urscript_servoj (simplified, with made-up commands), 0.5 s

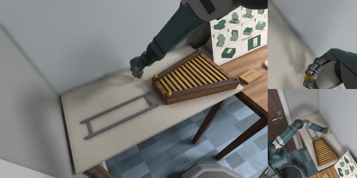R joints -9 59 86 -2 0, 709 113 36, 0 0 -100, 99 15 0, 9, tips 15 34 124, 25 58 126, 6 58 125. Torso joints 686. Base. Camera 222 357 594, 58 -25 -78, -49 -87 -9
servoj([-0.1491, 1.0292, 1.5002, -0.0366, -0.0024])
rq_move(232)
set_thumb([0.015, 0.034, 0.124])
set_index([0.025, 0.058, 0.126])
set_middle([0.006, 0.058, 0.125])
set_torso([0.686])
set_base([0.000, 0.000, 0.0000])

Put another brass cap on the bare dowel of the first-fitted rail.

servoj([-0.1271, 0.8705, 1.5686, 0.0576, 0.0061])
rq_move(255)
set_thumb([0.017, 0.047, 0.120])
set_index([0.023, 0.049, 0.123])
set_middle([0.006, 0.053, 0.123])
set_base([0.000, 0.000, -0.0004])
